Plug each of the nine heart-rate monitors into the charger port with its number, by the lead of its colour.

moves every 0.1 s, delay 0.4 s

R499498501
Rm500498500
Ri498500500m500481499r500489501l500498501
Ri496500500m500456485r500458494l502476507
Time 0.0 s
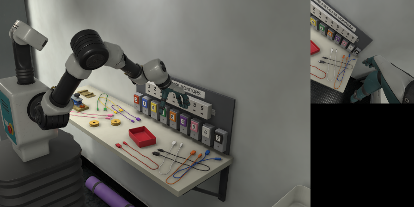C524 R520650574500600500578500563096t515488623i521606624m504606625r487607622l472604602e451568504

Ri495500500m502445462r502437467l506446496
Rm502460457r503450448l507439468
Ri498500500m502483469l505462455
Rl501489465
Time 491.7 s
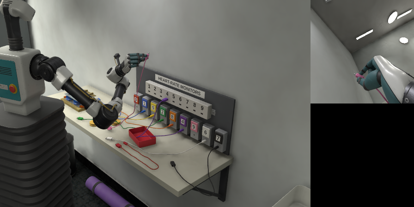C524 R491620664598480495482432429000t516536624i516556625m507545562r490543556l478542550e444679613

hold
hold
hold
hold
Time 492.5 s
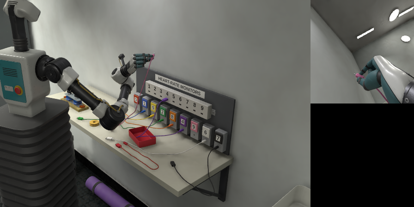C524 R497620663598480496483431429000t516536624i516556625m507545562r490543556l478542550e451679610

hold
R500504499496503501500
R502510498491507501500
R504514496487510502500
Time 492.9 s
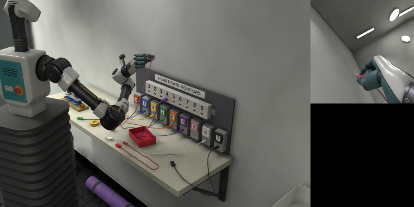C524 R498621662598480496483431429000t516536624i516556625m507545562r490543556l478542550e451678610

R505515496486511502500
R505518496485511502500
R505521496483511503500
R506523495482511503500
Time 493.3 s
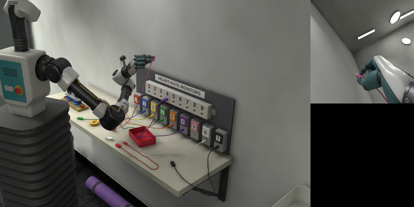C524 R498622662598480494482429432000t516536624i516556625m507545562r490543556l478542550e451678608

R507523495482510503500
R509527495482509504500
R510530494482508505500
R512535491481507507500
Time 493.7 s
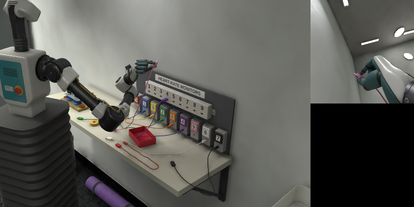C524 R500629660597481484475417450000t516536624i516556625m507545562r490543556l478542550e451677603

R514540488482505509500
R516545483486503511500
R517547480492501513500
R517546478499500516500
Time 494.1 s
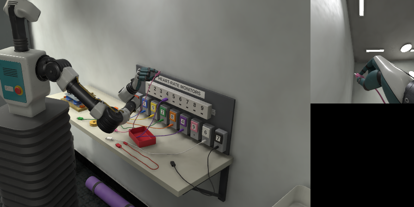C524 R504640657595481475475406477000t516536624i516556625m507545562r490543556l478542550e450675596

R516543479505500518500
R515538483510500518500
R515534488512500518500
R515530493513500517500
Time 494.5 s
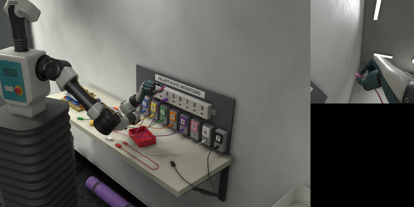C524 R511660650596489473489401500000t516536624i516556625m507545562r490543556l478542550e447673588

R515529495513500517500
R515528497513500516500
R515528499514500516500
R515528501514501517500
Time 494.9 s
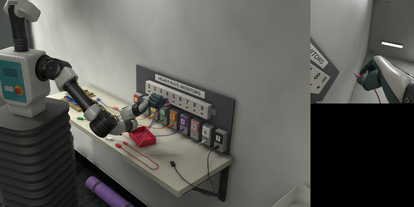C524 R517677642595515474513401489000t516536624i516556625m507545562r490543556l478542550e444674585

R515528502513501517500
R516527503513501516500
R517528504514502516500
R517526505514502516500
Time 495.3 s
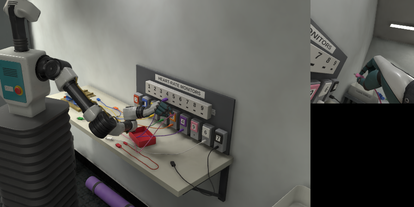C524 R524690640589541479534411471000t516536624i516556625m507545562r490543556l478542550e443675586

R516526506514501515500
R517524507514501514500
R517524508515501514500
R517522508516501514500
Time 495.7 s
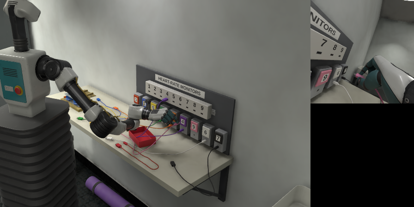C524 R530703641577563488552427455000t516536624i516556625m507545562r490543556l478542550e444676589

R516520508516501513500
R515519509517502513500
R513518509517502512500
R512515508516502510500
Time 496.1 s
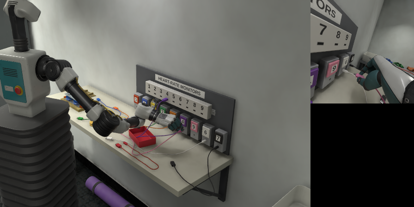C524 R537715644563578501563450441000t516536624i516556625m507545562r490543556l478542550e446677593

R510513507514502508500
R508511506513502507500
R506508505511502506500
R503504503
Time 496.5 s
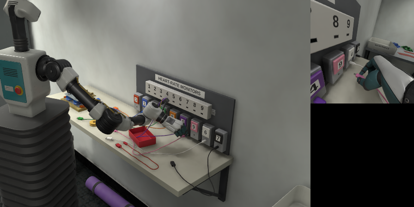C524 R543724648548585519568477431000t516536624i516556625m507545562r490543556l478542550e449676597

R501500502502501501500
hold
R499498500500500500500
hold
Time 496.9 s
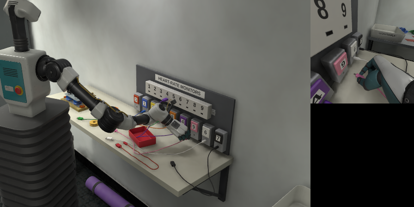C524 R547729651540585534568498426000t516536624i516556625m507545562r490543556l478542550e450675599

hold
R502498506501501499500
R505499511501502499500
R506499515502502499500
R506499514501502499500
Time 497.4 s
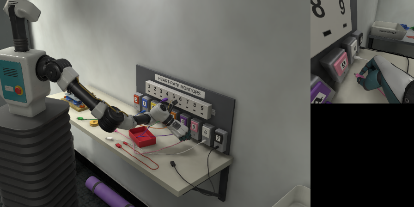C524 R547730652539585536567500426000t516536624i516556625m507545562r490543556l478542550e451676600

R503499509
R500498504500501499500
hold
hold
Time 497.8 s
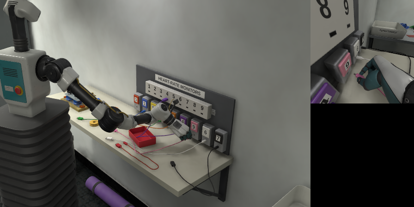C524 R549730655541584536566501425000t516536624i516556625m507545562r490543556l478542550e450679606

hold
R499498500
hold
hold
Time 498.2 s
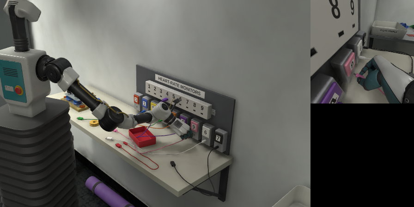C524 R550730657542583536565500424000t516536624i516556625m507545562r490543556l478542550e449680610

R499498499
hold
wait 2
R500498502
R502497504
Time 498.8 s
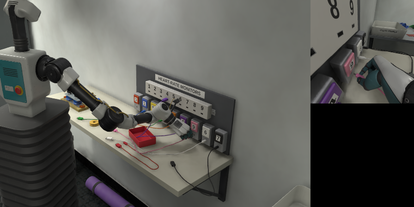C524 R550730657542583536565500424000t516536624i516556625m507545562r490543556l478542550e449680610

R503498505
R503498504
R502499504500501500500
R502498504500503500500
hold
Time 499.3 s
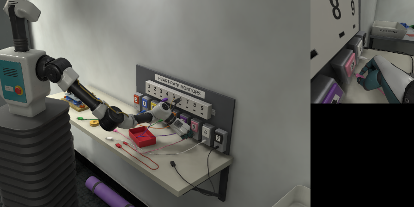C524 R551730658542583536565500424000t516536624i516556625m507545562r490543556l478542550e450680611

R500498502
hold
hold
hold
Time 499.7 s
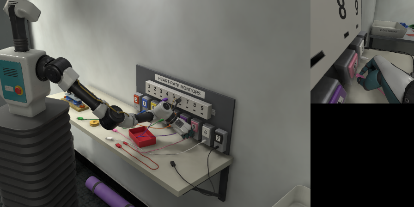C524 R552730659543583535563500422000t516536624i516556625m507545562r490543556l478542550e450681615

R500498502501506500500
R501498503500511500500
R501498504500510501500
R501497504499505501500
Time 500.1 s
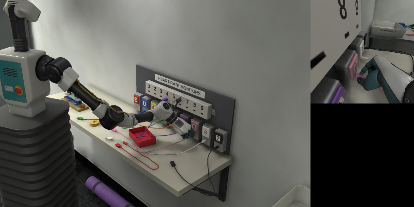C524 R552730659543583535563500422000t516536624i516556625m507545562r490543556l478542550e450681616

R501498504499502501500
R502498504498501501500
hold
hold
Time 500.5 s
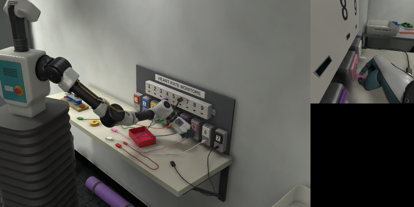C524 R553730659546584530554501416000t513537623i516556625m507545562r490543556l478542550e449682622

Rt509527488i506470484
hold
hold
R501498504501500500500
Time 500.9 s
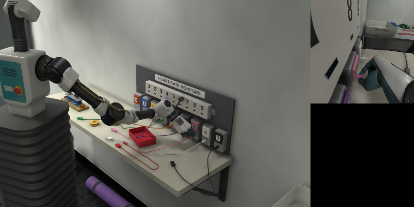C524 R553730660545585527552500415000t512537623i516556625m507545562r490543556l478542550e450681625

R501497505t510527488i506471484
R502498505502501499500
R503499505
R502500505502501499500
R502498505t511528487
R502498505501500499500
